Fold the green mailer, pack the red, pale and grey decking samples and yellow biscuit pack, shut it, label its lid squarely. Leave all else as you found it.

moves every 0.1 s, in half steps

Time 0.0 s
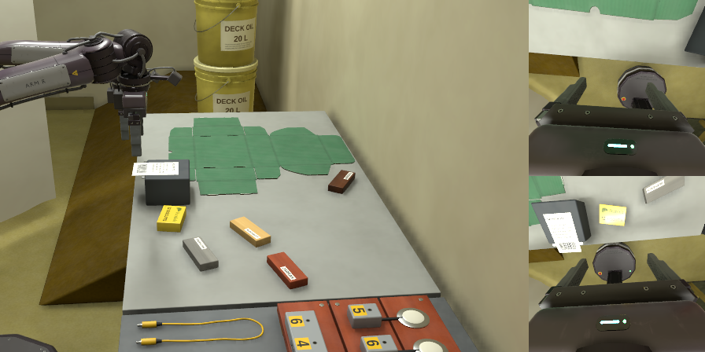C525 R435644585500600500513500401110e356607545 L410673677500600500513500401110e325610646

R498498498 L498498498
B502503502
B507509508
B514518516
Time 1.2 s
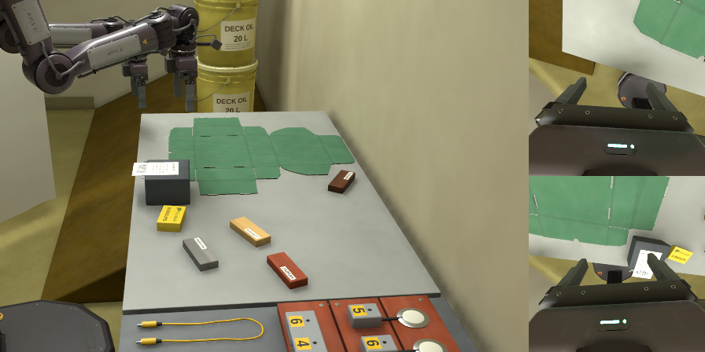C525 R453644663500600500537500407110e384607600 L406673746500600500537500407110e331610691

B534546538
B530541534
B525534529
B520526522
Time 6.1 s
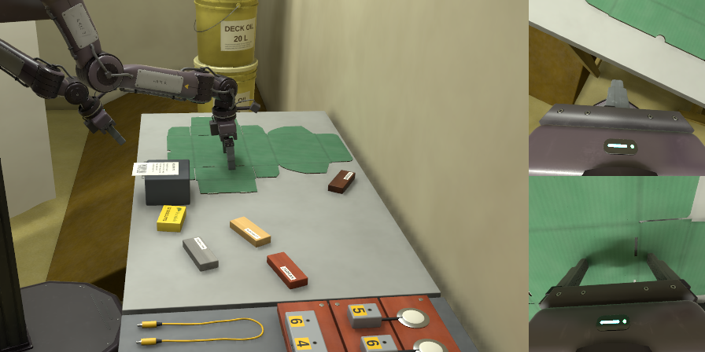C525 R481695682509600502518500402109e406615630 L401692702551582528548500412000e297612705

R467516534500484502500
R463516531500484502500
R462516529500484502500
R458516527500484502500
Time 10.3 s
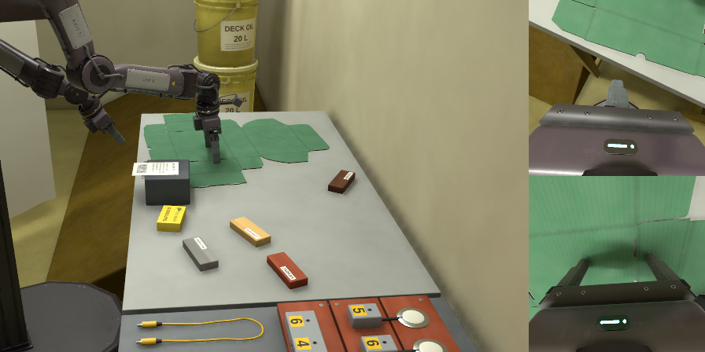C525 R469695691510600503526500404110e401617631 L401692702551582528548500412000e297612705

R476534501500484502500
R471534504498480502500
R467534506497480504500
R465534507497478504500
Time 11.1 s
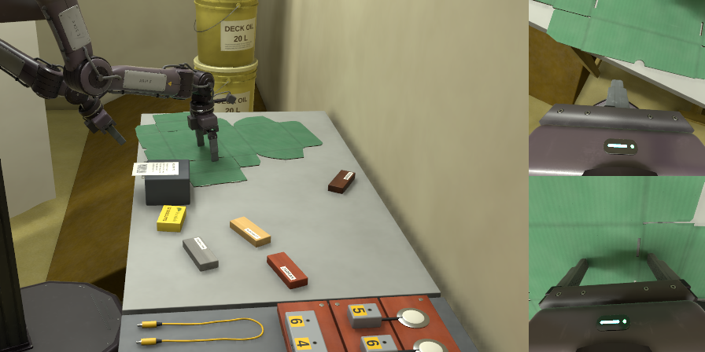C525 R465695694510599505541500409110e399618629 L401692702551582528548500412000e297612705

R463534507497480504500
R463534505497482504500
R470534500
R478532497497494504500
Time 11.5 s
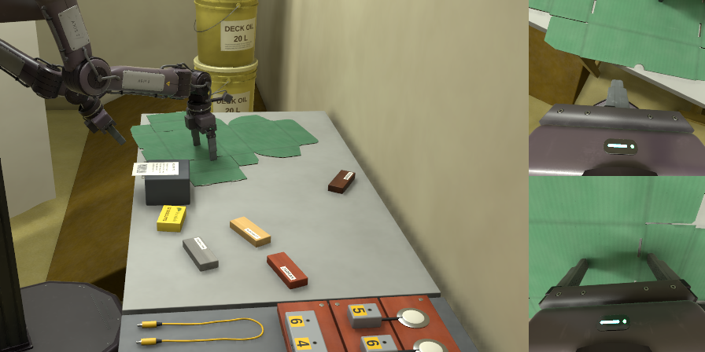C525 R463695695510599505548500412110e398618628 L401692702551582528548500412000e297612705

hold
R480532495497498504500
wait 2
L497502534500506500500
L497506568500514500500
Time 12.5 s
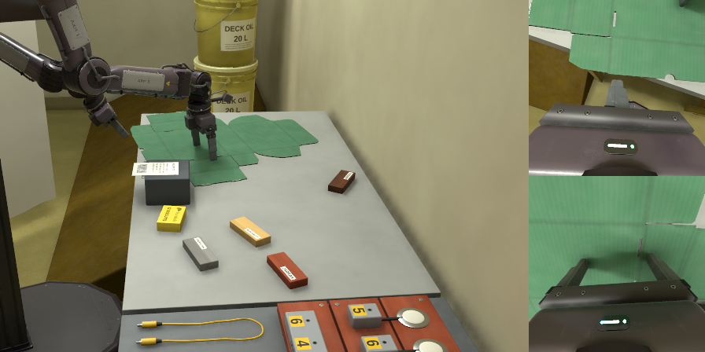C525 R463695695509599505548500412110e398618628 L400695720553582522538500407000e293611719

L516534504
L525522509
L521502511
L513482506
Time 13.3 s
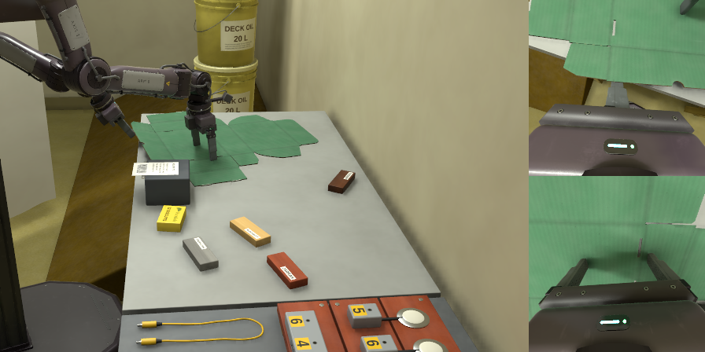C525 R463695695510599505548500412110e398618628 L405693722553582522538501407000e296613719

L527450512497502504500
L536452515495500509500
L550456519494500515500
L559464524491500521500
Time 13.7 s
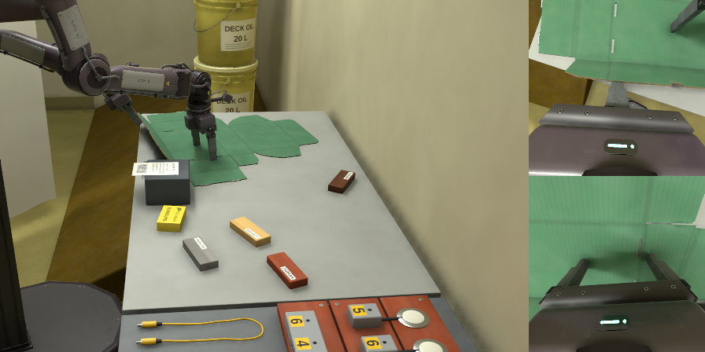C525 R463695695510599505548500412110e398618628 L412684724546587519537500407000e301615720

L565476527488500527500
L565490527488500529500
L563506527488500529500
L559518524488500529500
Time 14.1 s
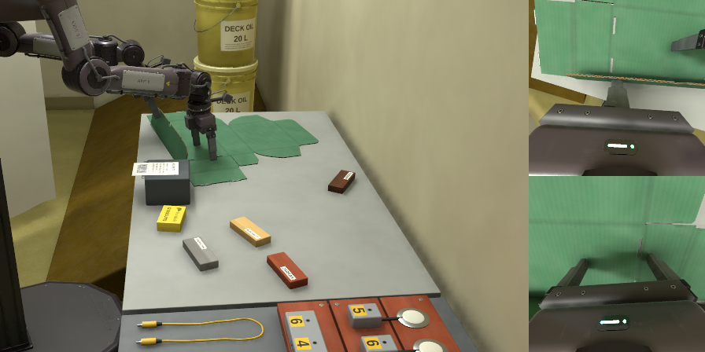C525 R463695695510599505548500412110e398618628 L424681729529595512537500407000e322620718

L552530519491500525500
L540538516491500521500
L527538510494500515500
R480532495 L521544509497500508500
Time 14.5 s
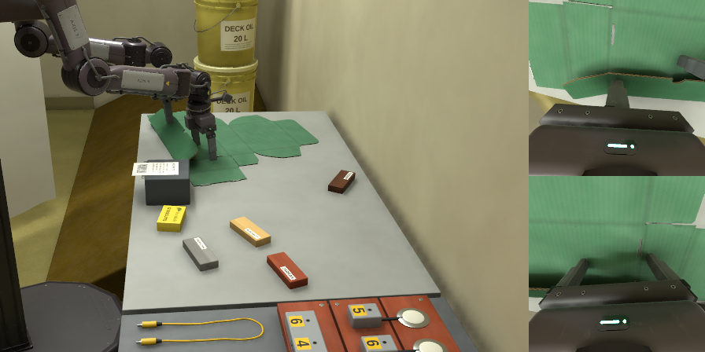C525 R463695695510599506547500412110e399618629 L433687733510599504537501407000e340619717

L517548506497500504500
L515550506
L513548506
L509540505
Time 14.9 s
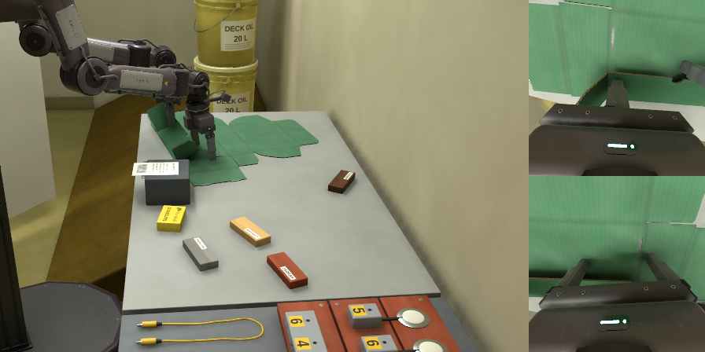C525 R462695695511599506548500412110e399618629 L435691734508600504537500407000e344619717

L496502497
L487476494
L470456486497500504500
L454450480497500508500
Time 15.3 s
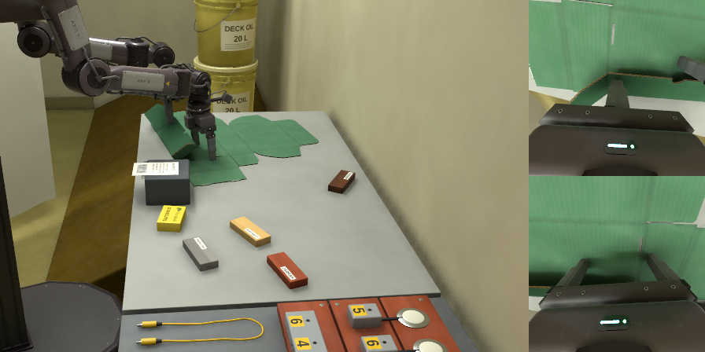C525 R462695695509599505548500412110e398618628 L432685732507600503537500407000e339620717

L446462479497500508500
L448476479497500508500
L448490479497500508500
L454500480497500506500
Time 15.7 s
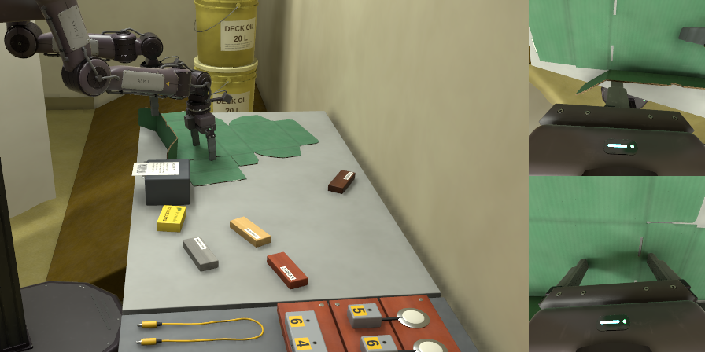C525 R462695695509599505548500412110e398618629 L422679728502600501537500407000e330620718

L471502488
hold
hold
hold
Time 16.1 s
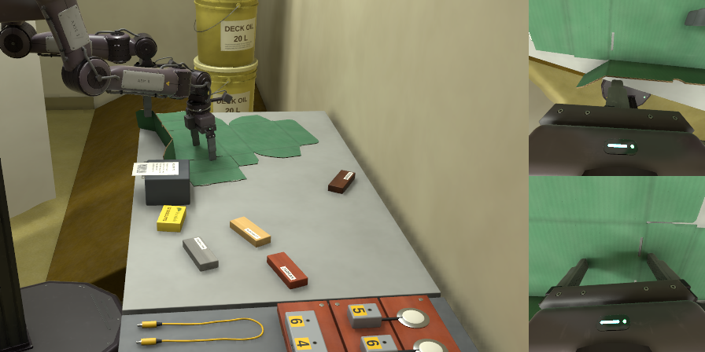C525 R462695695509599505548500412110e398618629 L417679726500600500537500407000e327620717

hold
hold
L498502502
hold
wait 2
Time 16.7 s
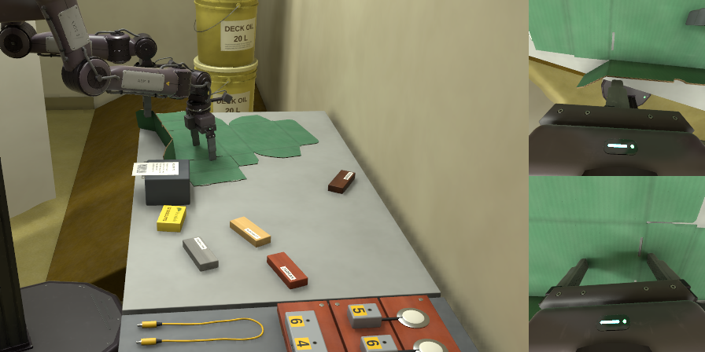C525 R462695695509599505548500412110e398618629 L416680726500600500537500407000e327620717

L489532492503500490500
L475560489509500479500
L456558508509500479500
L451540536506500485500
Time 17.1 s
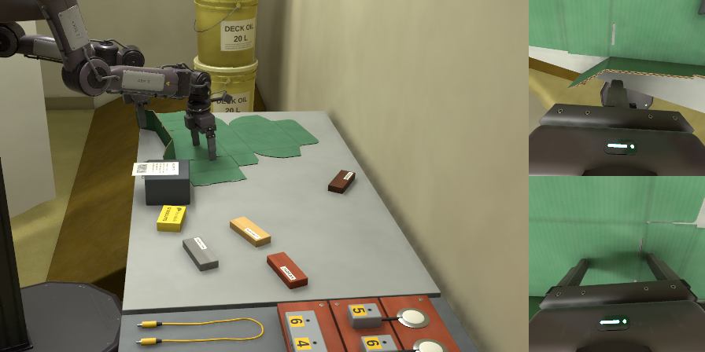C525 R462695695509599505548500412110e398618629 L411689726511599505537500407000e317619715

L464530558503500490500
L487524569
L517514569500500498500
L542504564
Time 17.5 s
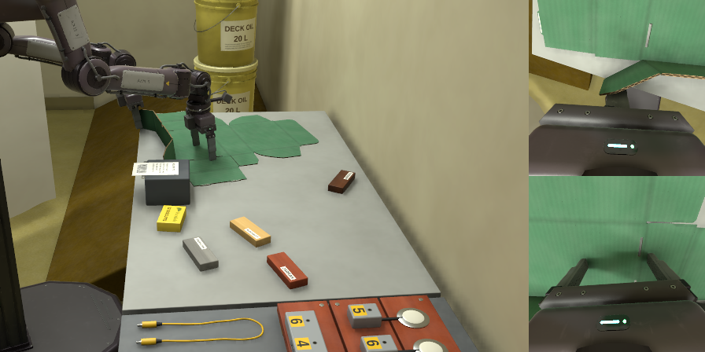C525 R462695695509599505548500412110e398618629 L408694740516598506537500407000e316619712

L560500551
L574498532500500502500
L580498507499500506500
L577498484496500512500
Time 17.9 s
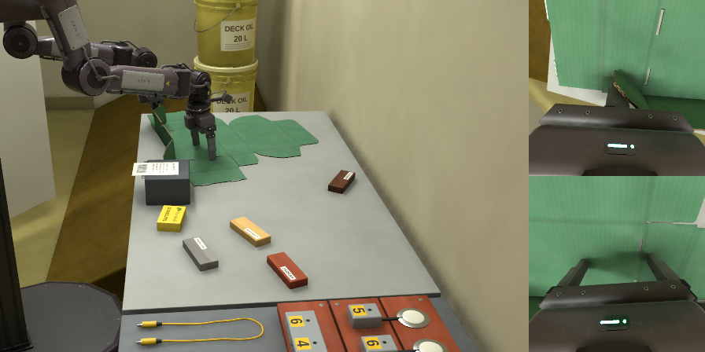C525 R462695695509599505548500412110e398618629 L423694747514599506537500407000e332620717

L566500461494500517500
L554500443491500519500
L534498428494500515500
L513498419497500508500
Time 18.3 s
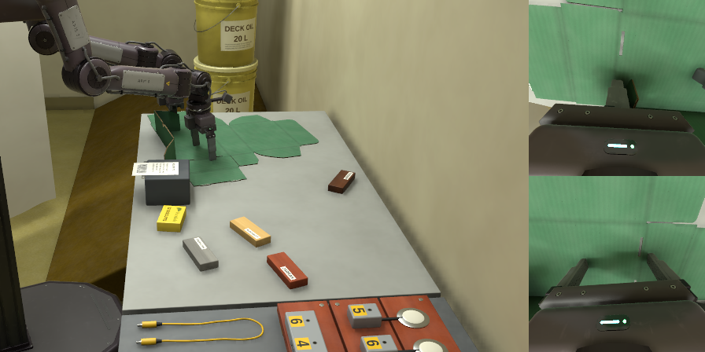C525 R462695695509599505548500412110e398618629 L435694735501600501537500407000e348618718

L485500421497500504500
L467500429
L475500458
L493500491
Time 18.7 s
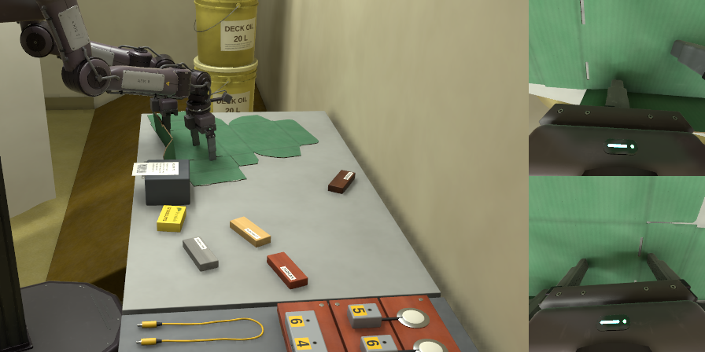C525 R462695695509599505548500412110e398618629 L431694721500600500537500407000e344619715

L514502528
L529502556
L525500568500500500500
L509498566
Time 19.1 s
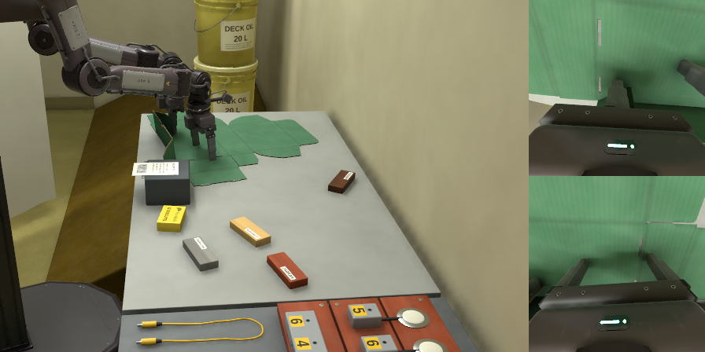C525 R462695695509599505548500412110e398618629 L436694731500600500537500407000e349617717

L492494559503500494500
L483488550506500489500
L474484541506500489500
L473474535504500488540
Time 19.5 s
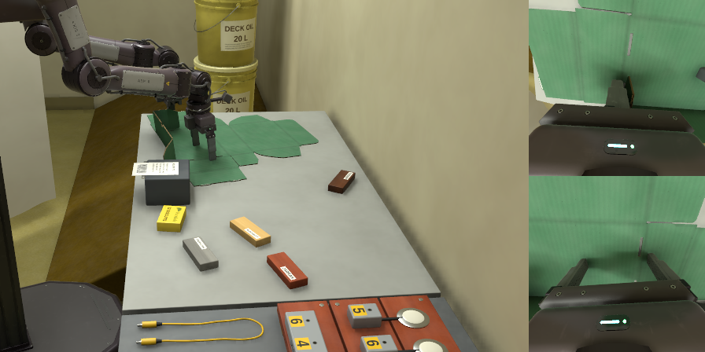C525 R462695695509599505548500412110e398618628 L432691742506600503537500407000e343619719

L489448523501500490540
L510428517499500494540
L541442528499500496540
L567468543499500496540
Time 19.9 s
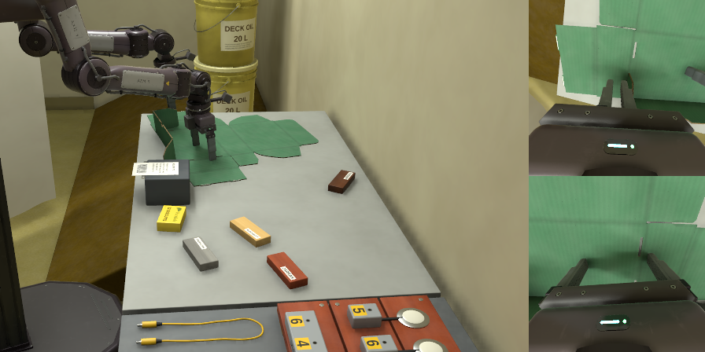C525 R462695695509599505548500412110e398618629 L433680747512599503537498407013e342619719

L578488551497500495534
L580496553497500495500
L580502553499500494500
L576512551499500494500
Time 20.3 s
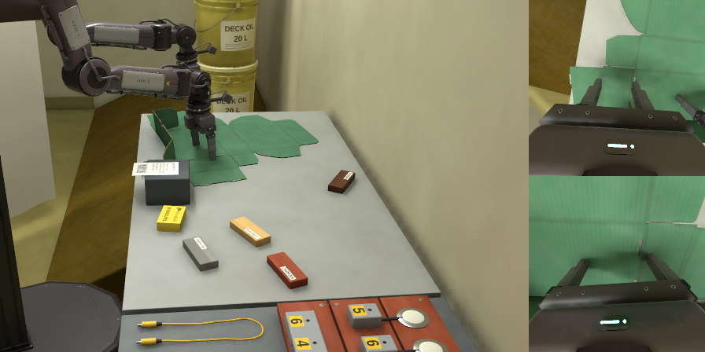C525 R462695695509599505548500412110e398618628 L452678759516599501537495407055e360613725

L553544538499500494500
L531566522499500494500
L511550508
L502516502
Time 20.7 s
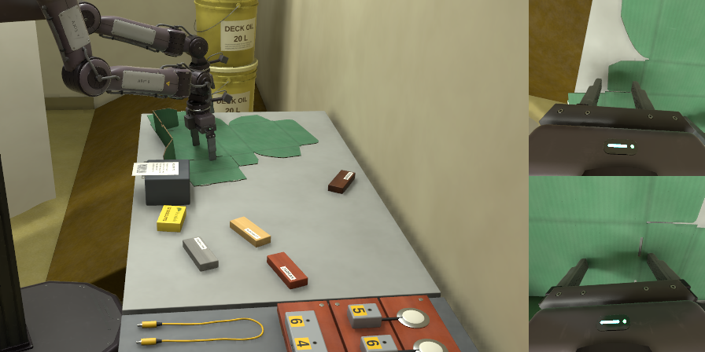C525 R462695695509599505548500412110e398618628 L461688765519598499537492407055e371606731

hold
hold
hold
hold
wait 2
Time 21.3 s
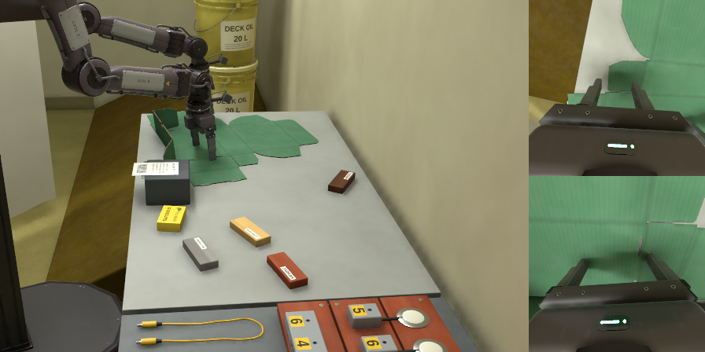C525 R462695695509599505548500412110e398618628 L460688765519598500537493407055e371606731

Le498498514
L500506498
L500514498
L505520495
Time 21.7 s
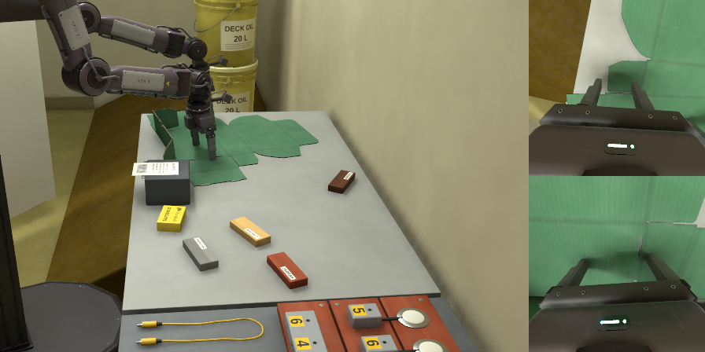C525 R462695695509599505548500412110e398618628 L460690764519598500537493407055e371605732

L505522495
L505520495
L505520495
L503516490500502500500
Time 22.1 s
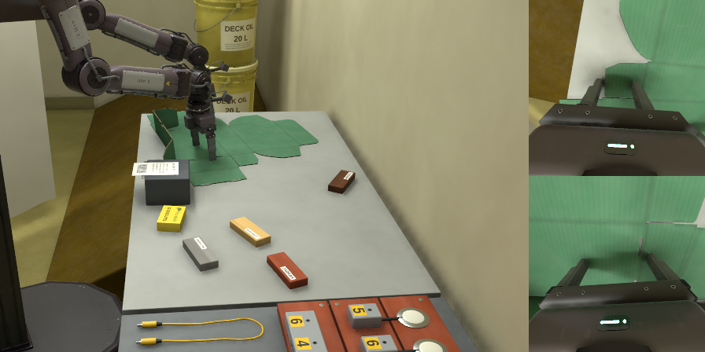C525 R462695695509599505548500412110e398618628 L462694763519598500537493407055e375602734

L504506486
L504504486
L503504490498500500500
L501500492
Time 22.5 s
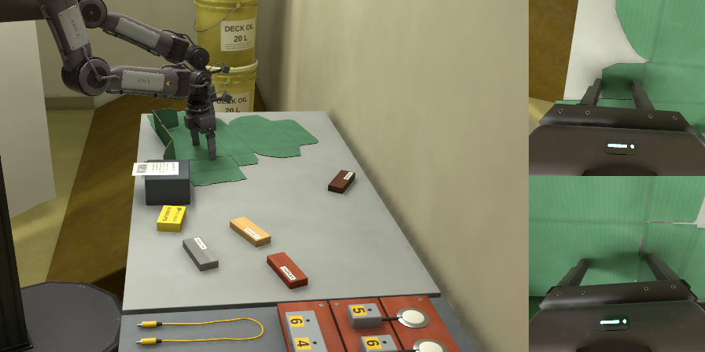C525 R462695695509599505548500412110e398618628 L462695762519598501537494407055e376601734

L501496492
L501488490
L502482488
L504478486
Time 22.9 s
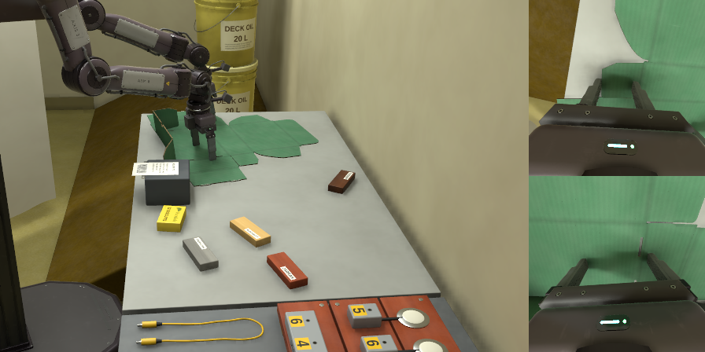C525 R462695695509599505548500412110e398618628 L462693762519598500537493407056e374603733

L504476484
L507472479
L510468473
L513466463
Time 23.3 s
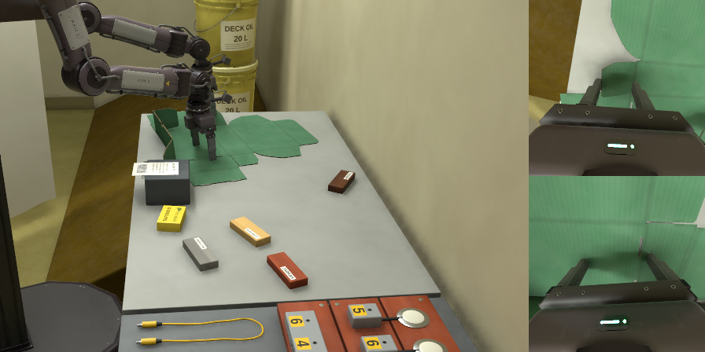C525 R462695695509599505548500412110e398618628 L463686760518598501537494407056e372605730

L517468452
L523478437496502497500
L529494421497502494500
L532512412497502492500
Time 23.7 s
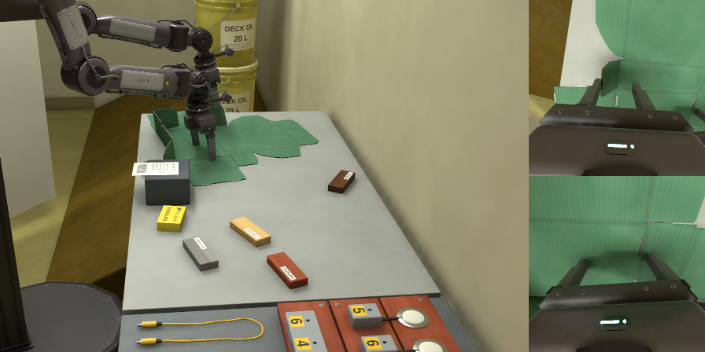C525 R462695695510599505547500412110e398618629 L467677751520598503537495407056e371606726

R486532496497496504500 L530530413497502492500e503502476
L524554429495502493500e503500490
R487532494 L517570450495500493500e510494499
L510576473497498494500e517488506
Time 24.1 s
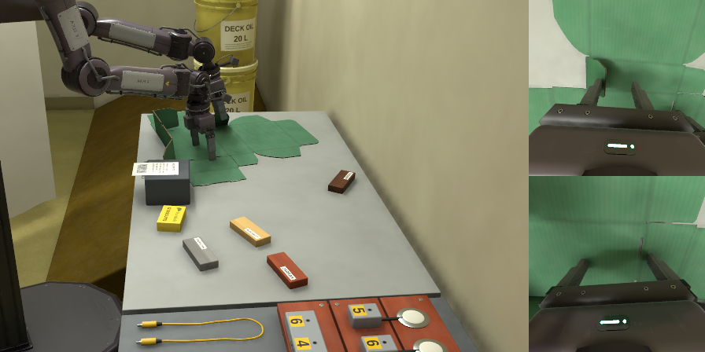C525 R462695695510599505548500412110e398618629 L473681734524597504536495407055e373606723

L513552476e526478502
L504536482
L499516490
L495488503
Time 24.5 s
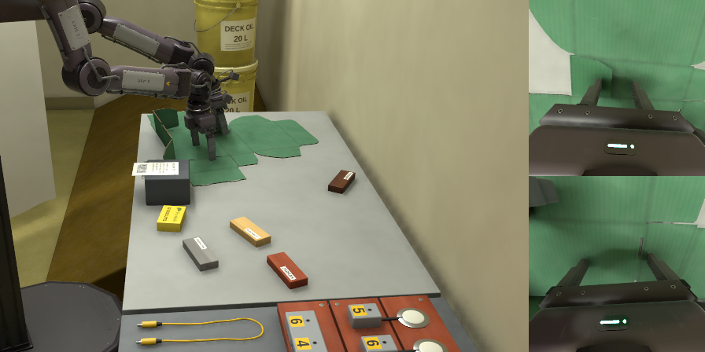C525 R462695695509600505548500412110e398618629 L474692731527596503536493407055e377602723

L491458519498500502500
L487444535497500504500
L482452544497502506500
R486506496 L481468548497502506500
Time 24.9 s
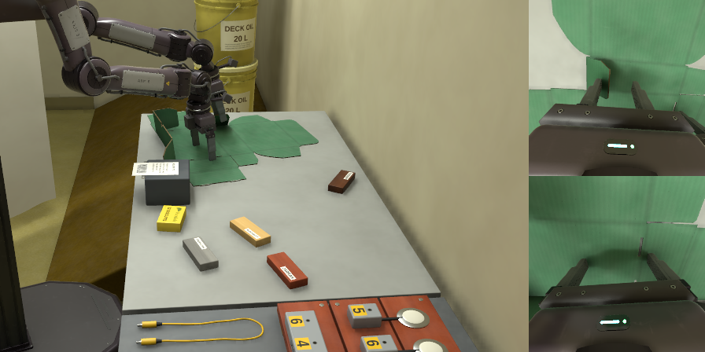C525 R462695695509600505548500412110e398618629 L472682737525597502536492407055e371606725

R486462496500500500500 L484482544497500506500
R492416497500502498460 L483490538
R496388497503504496460 L479494534499500504500
R478406483503504496460 L474482511499500506500
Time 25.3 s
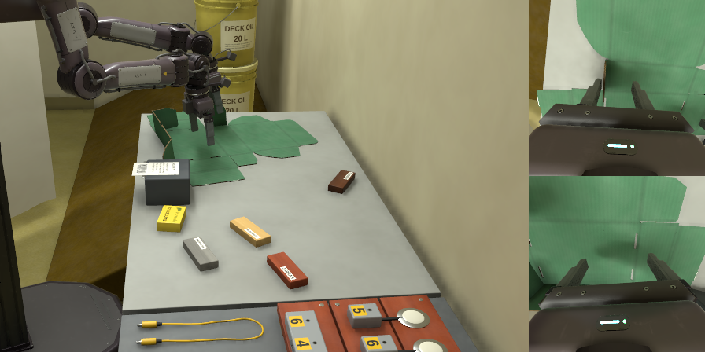C525 R461680695509599505546500411110e394619625 L469680746521598500536492407055e369607728

R453438459501504496500 L467456475501500506500
R436468439500506498500 L458456440503500506540
R425488427500506498460 L447476416503500508540
R419498424500504498460 L445508414503500510540
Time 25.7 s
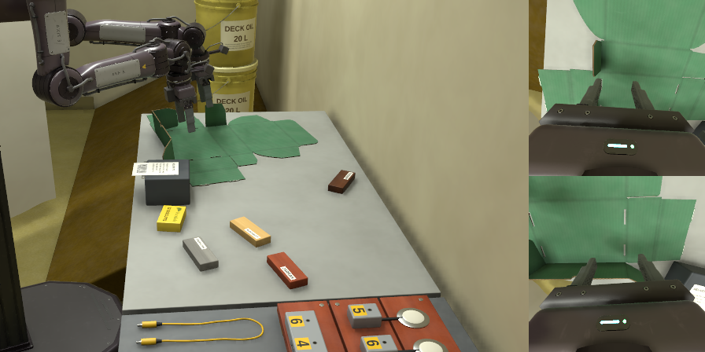C525 R451671686512599506542500409075e382620612 L461672738517599501536495407055e361613723

R419502426501504496460 L451540427503500508540
R428516434501506496460 L466568451501500508540
R441538447500504498460 L483592479501500508537
R462566465502504498500 L495586495501502506500
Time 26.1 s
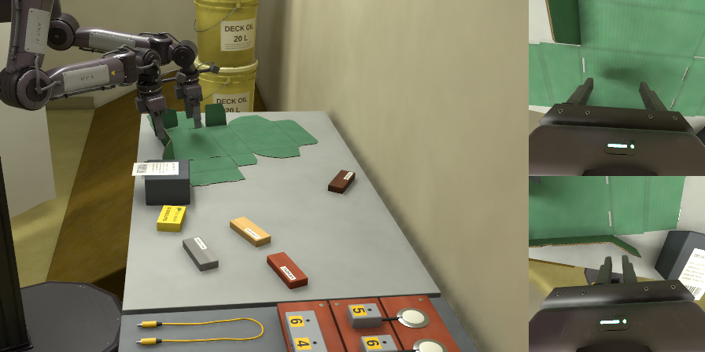C525 R433675669515599506539500408011e372615593 L452686724509600503537500407092e358614721

R484590486502506498500 L498560502
R494578497500504498500e521502497 L498534500500500500500
R498536500 L494524499
R496508499 L494516499
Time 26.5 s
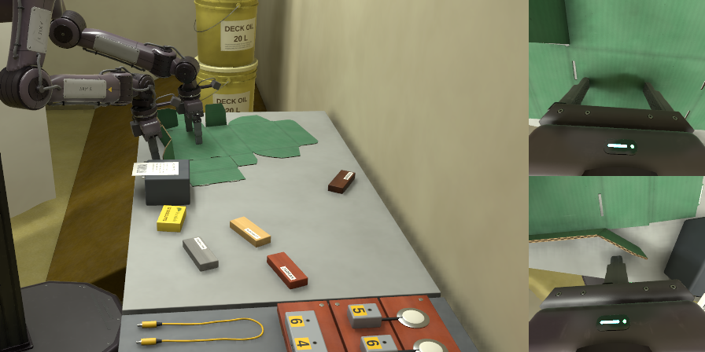C525 R431690667516598506537500407000e374614590 L452695724508600503536500407100e361613722

L490520499
L490524499
L488528496
hold
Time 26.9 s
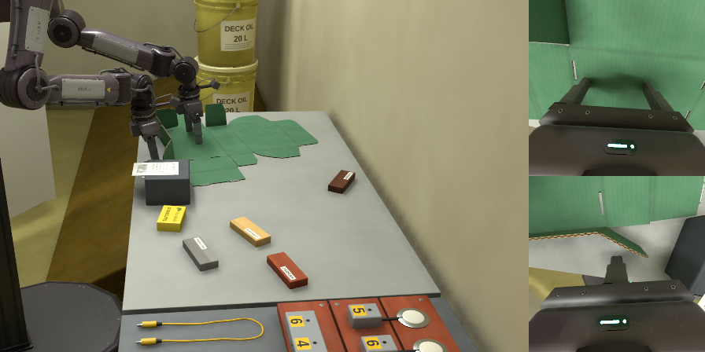C525 R431690667516598506537500407000e374614590 L452695724509600504536500407100e362612722

hold
hold
R523514481
R546528462
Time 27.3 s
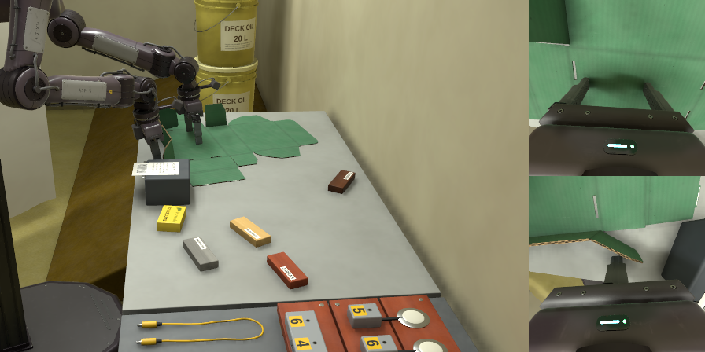C525 R434692664516598506537500407000e373614591 L452695724509600504536500407100e362612722

R563520468
R575506486
R579500511
R572500532
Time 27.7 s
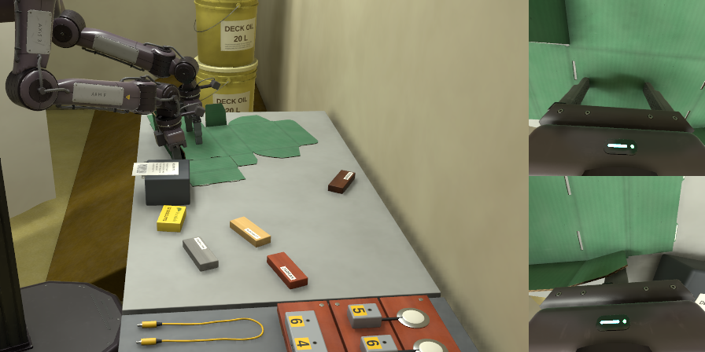C525 R450694663516598507537500407000e375618599 L452695724509600504536500407100e362612722

R560498551497500506500
R542498564494500513500
R520498575494500517500
R497498578493500519500
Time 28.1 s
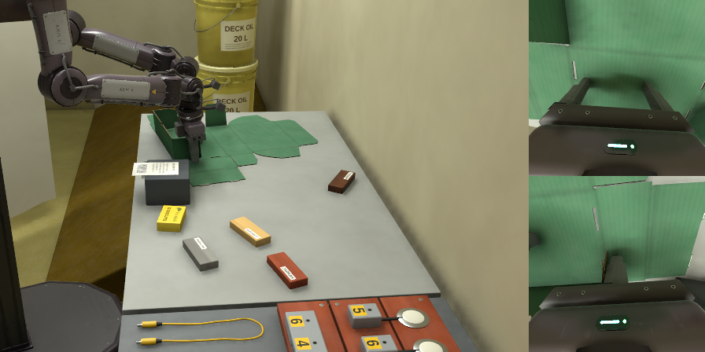C525 R458694677506600503537500407000e388620615 L452695724509600503536500407100e362612722

R472498573494500515500 L488528496
R453498566497500508500
R435500548
R430500527
